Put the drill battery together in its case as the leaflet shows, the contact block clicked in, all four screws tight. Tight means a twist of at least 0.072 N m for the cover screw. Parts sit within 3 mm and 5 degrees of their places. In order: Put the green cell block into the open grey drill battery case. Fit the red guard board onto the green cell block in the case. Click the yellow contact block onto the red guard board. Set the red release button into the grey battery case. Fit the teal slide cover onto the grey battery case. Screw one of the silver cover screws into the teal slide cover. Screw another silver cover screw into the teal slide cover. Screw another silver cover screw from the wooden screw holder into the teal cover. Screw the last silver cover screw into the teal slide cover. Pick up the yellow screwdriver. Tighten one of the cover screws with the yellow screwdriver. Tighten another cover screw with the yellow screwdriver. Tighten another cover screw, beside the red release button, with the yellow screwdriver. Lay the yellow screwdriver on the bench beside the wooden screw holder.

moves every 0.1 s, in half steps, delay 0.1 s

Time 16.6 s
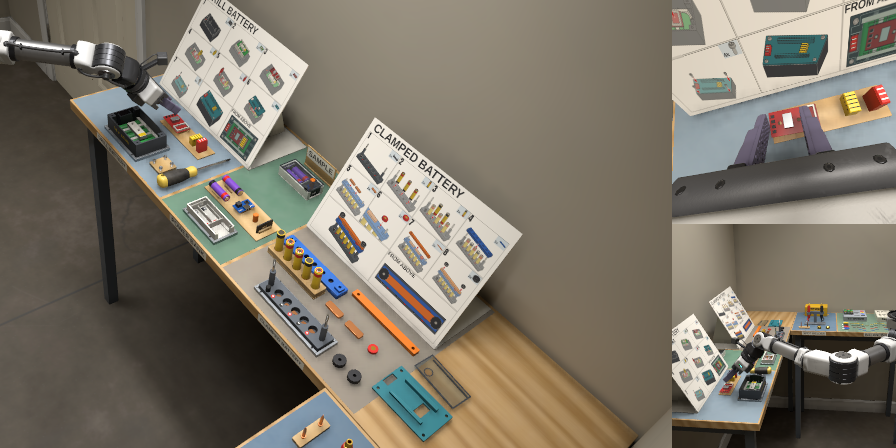C543 R439759614553573542561501421032e316716580

hold
hold
hold
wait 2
R505510503
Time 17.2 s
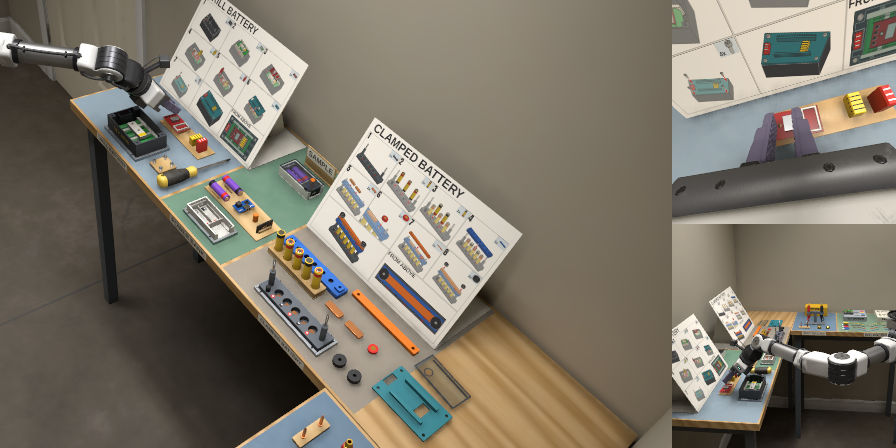C543 R439760614554573542561501421020e317717580

R510522508498500500500
R513530509
R510528508
R508524506
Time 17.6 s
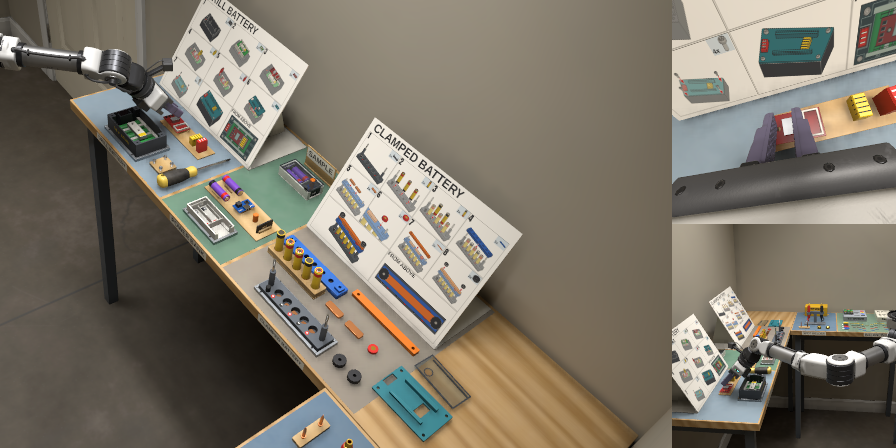C543 R441764616553574542561501421020e319720580

R505518503
R502510501
hold
R500500500
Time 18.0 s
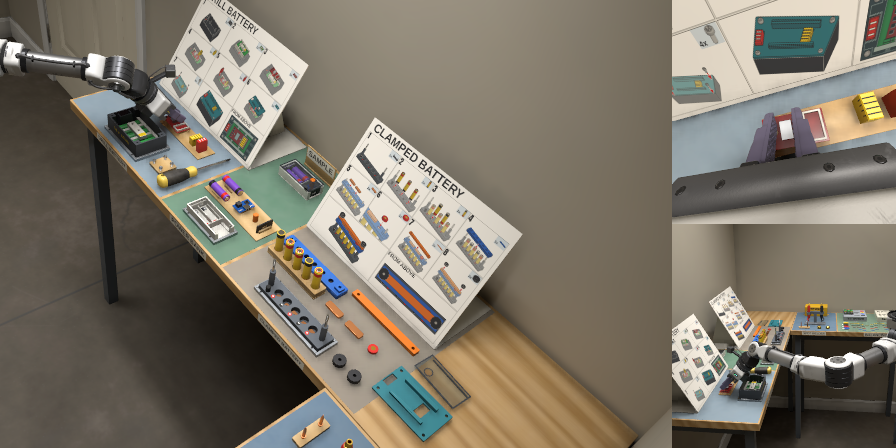C543 R442768616553574542561501421020e320721580

R500500500500500500495
hold
hold
R500500500500500500495
R500500500500500500495
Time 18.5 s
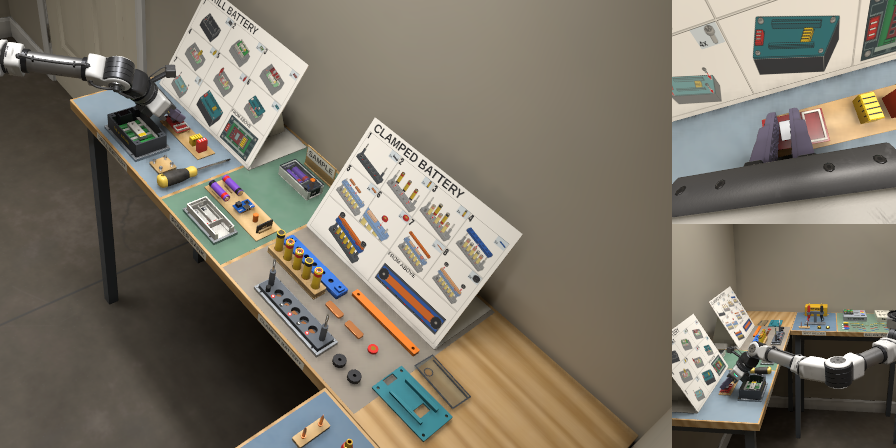C543 R442768616553574542561501421013e320721580

hold
R500500500500500500496
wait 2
R500478500
R495458497
R479448483500498500500
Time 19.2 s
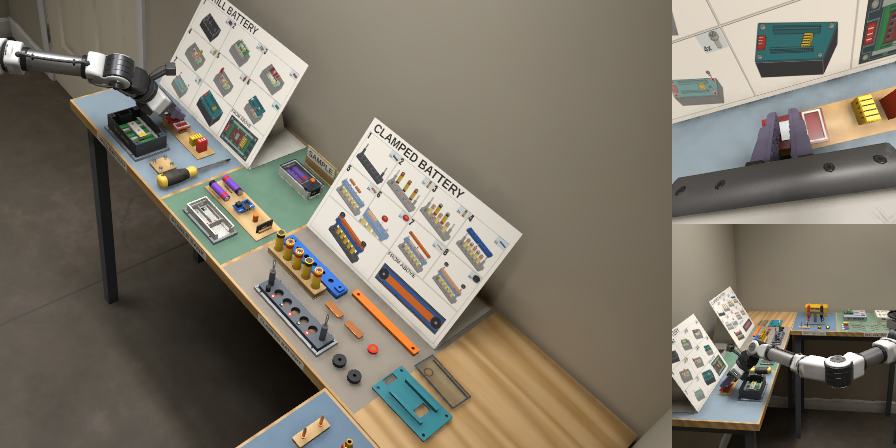C543 R442763616553574542561501421013e320719580

R461450467
R440464451500496498500
R427482440500494500500e431482497
R427490440500494500500
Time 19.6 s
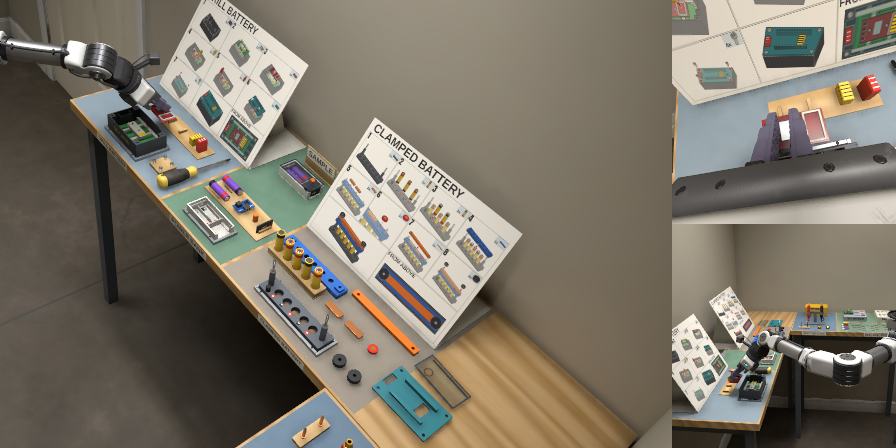C543 R430755606553573544563501423013e307714580

R437496448498496500500
R461508467498496500500
R481518482
R494516493
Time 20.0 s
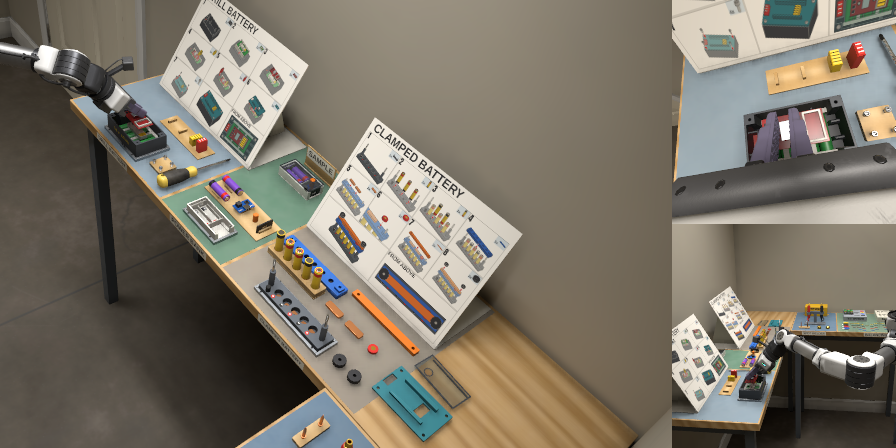C543 R420756599552573545566500424013e299715579

hold
hold
hold
R500508500
R500516500500502502500
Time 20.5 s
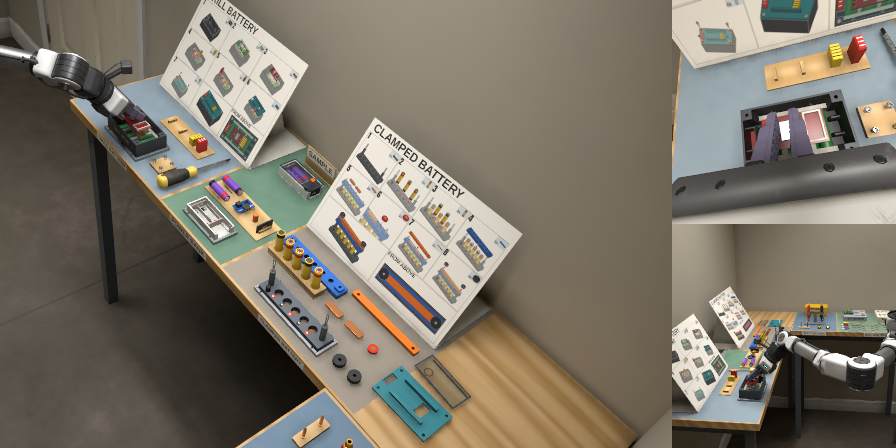C543 R420758598551573545565500424013e299715579

R500520500
R502518500
R500514500
R500512500
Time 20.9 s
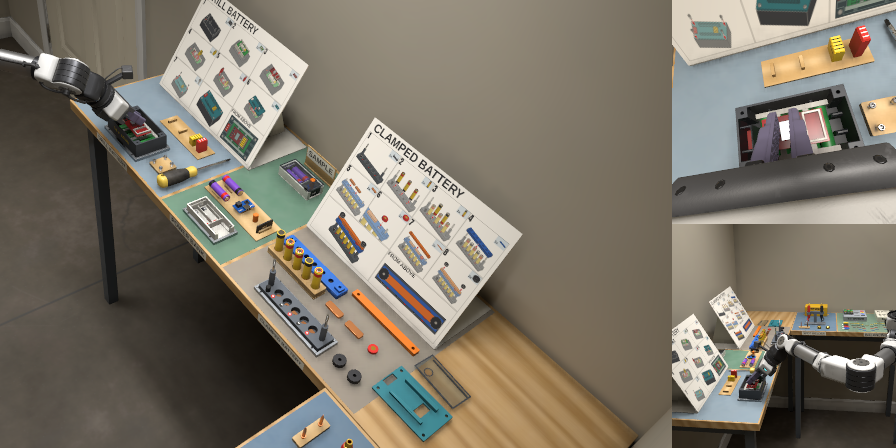C543 R420761598551574544565501424013e299717579

hold
hold
hold
R500502500498500500510
R500502500498500500505
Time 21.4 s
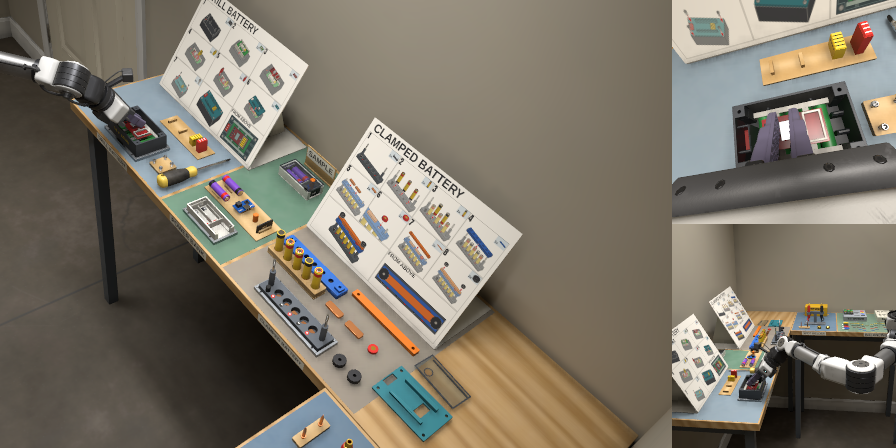C543 R420762598551574544565501424013e299718579

hold
hold
hold
hold
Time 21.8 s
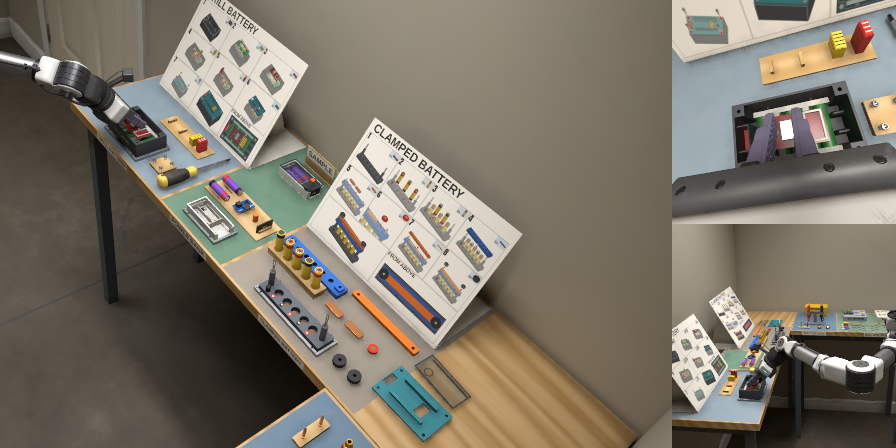C543 R420763598551574544565500424018e299718579

R500486500
R498464500
R516456496
R549462492500502500500
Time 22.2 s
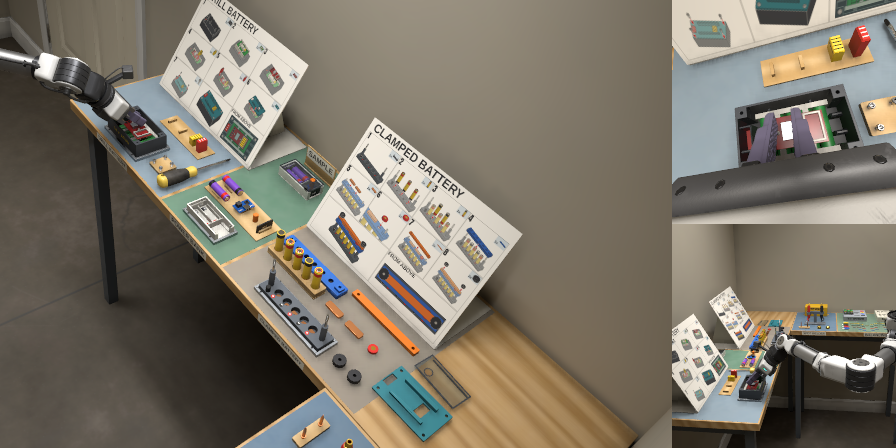C543 R420758598551574544565500424018e300715579

R582482490502504500500
R600500489502504500500
R604512488500504500504
R600514487e594504495
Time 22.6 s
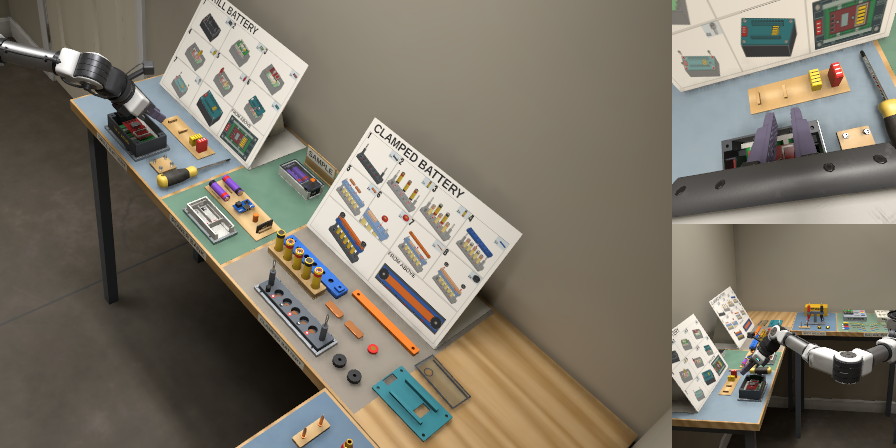C543 R441755596552574543563501422018e320714580

R579518493502502500500e575506493
R548526500e544508495
R522524507
R507510504
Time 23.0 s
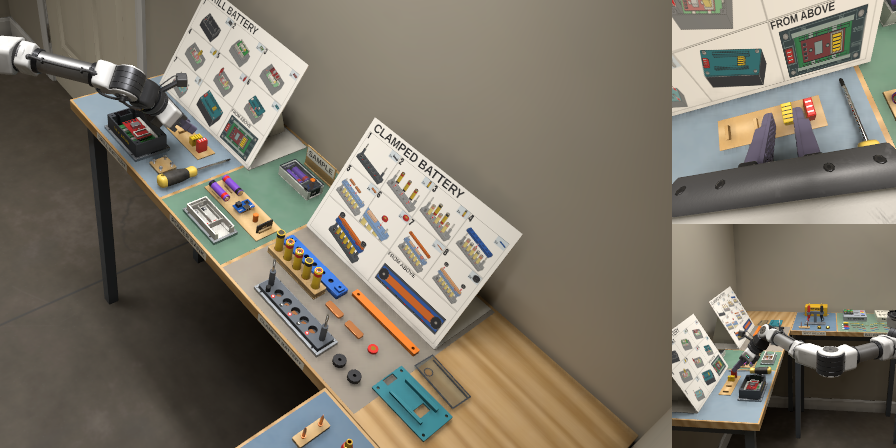C543 R453760595552574543562502421022e331715579

hold
hold
hold
hold
hold
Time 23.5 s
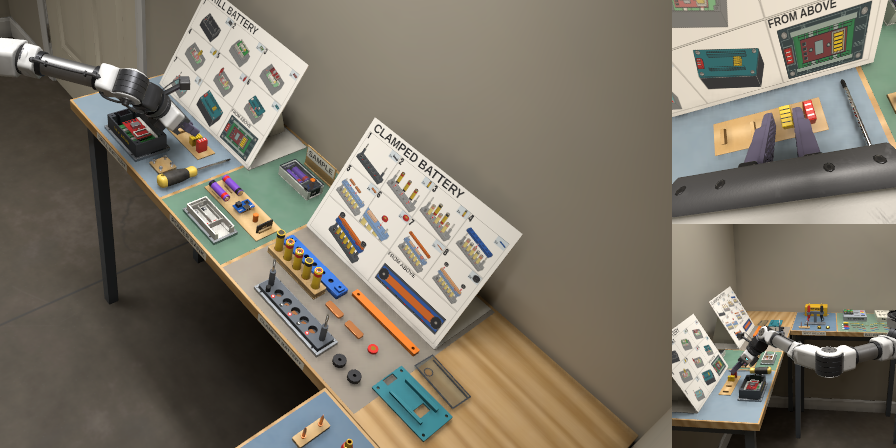C543 R453760595553573543562501421022e331716579

R505512505
R510522508
R513528509498498499500
R513526509
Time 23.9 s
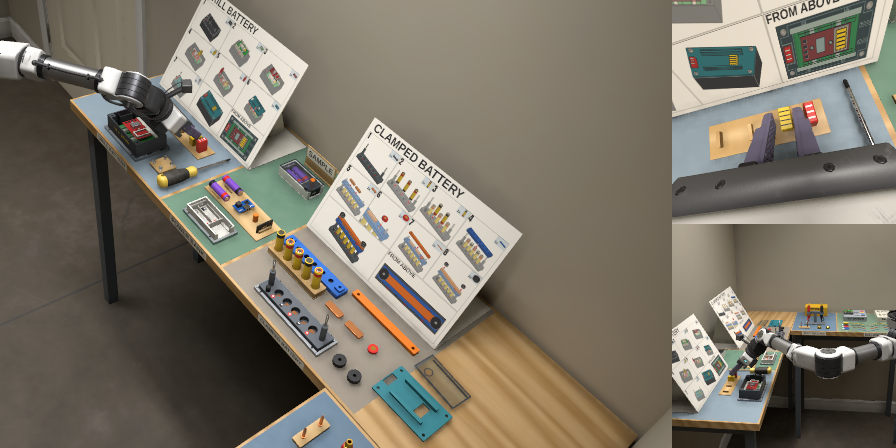C543 R455764596553574543562501422022e333718578

R510522506
R505518503
R502510501
hold
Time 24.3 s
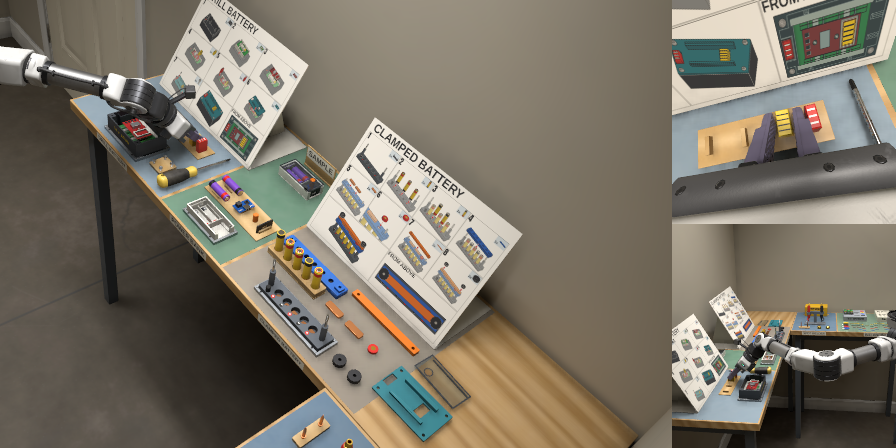C543 R456768597553574542562500422022e334720578

hold
R498500500500500500478
hold
hold
hold
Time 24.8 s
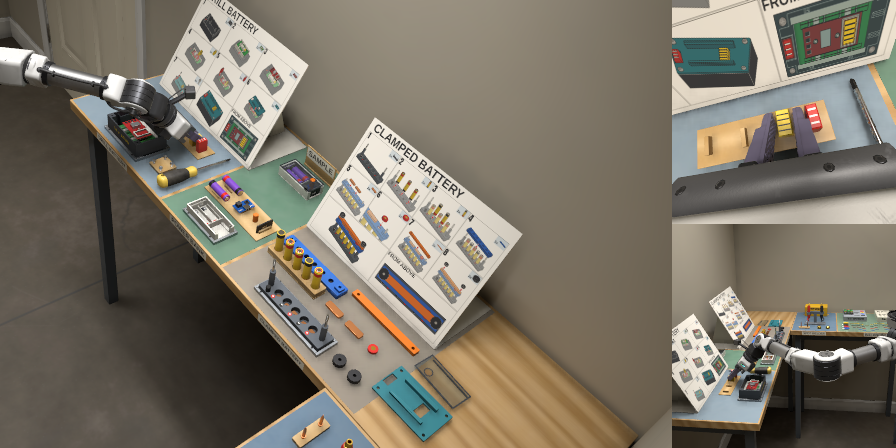C543 R456768597553574542562500422022e334720578

hold
hold
hold
hold
R500480502
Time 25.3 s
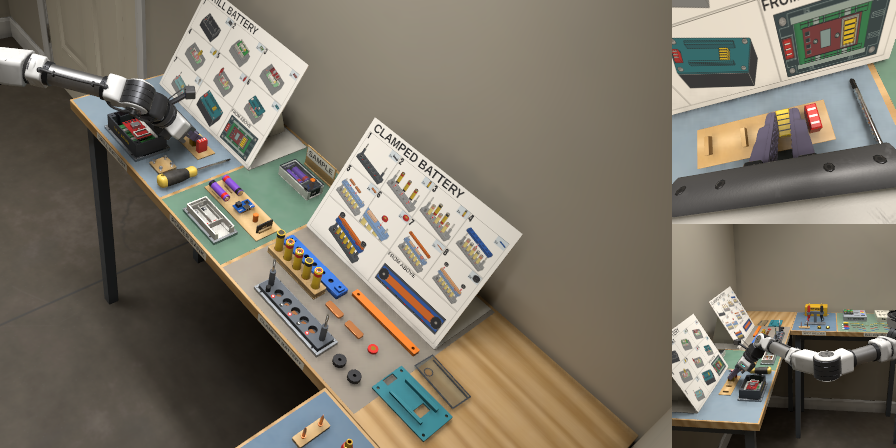C543 R456768597553574542562500422015e334720578

R498462500
R484448496
R465448492
R439462489500498500500
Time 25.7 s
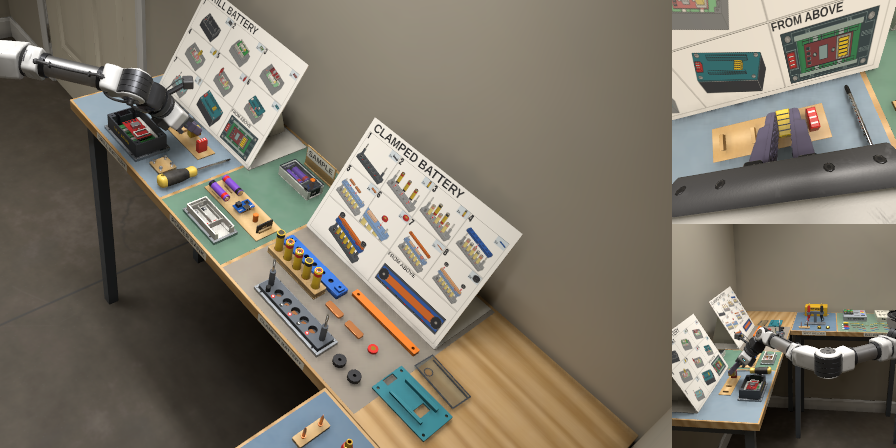C543 R451757597553573543563500422015e330716579

R417480484
R409490482500496500500e417490507
R409492482e416486501
R417496482500498502500
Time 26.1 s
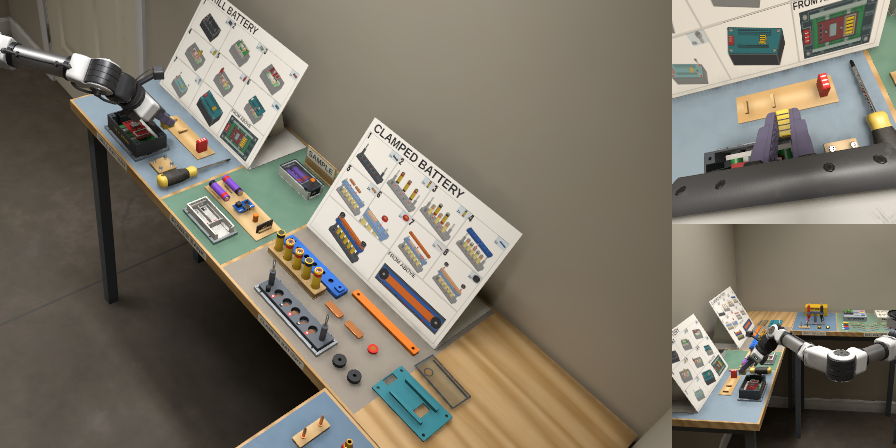C543 R434754593552573544564500423015e313713580

R433502486499498502500
R459506492
R480518495
R496516499
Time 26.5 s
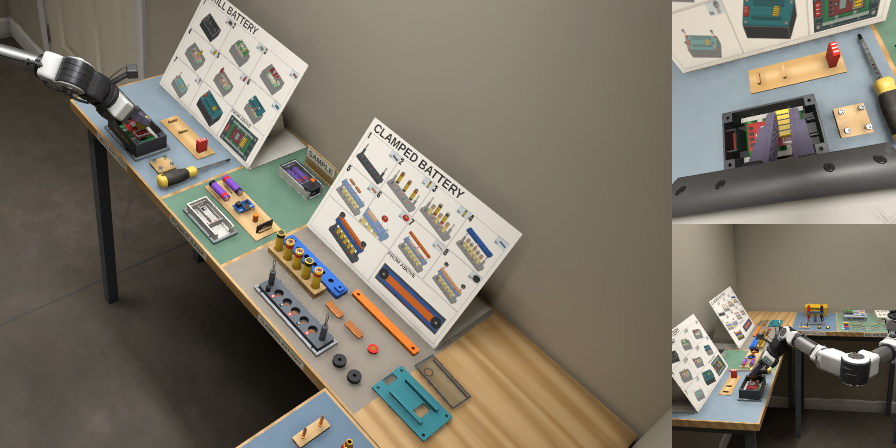C543 R424756591551574544565500424015e304714579

hold
R500500500
hold
R500502500
R500510498
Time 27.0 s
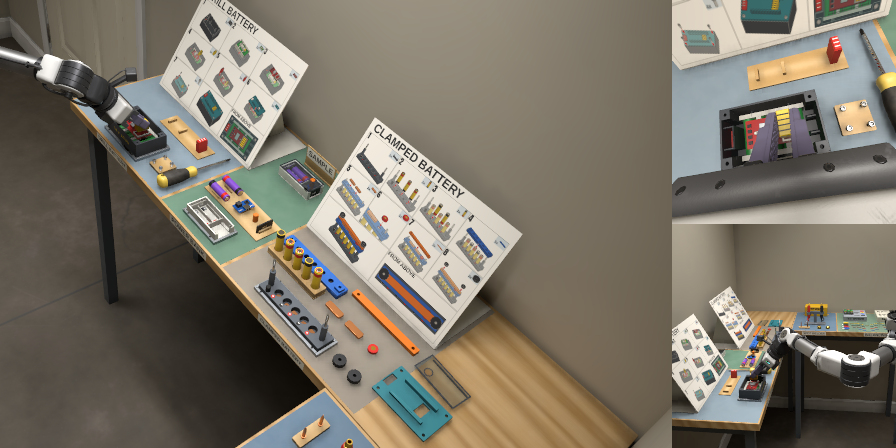C543 R424757591551574544565500424015e304714580

R500518498500502502500
R501518498
R502514500
R500508500
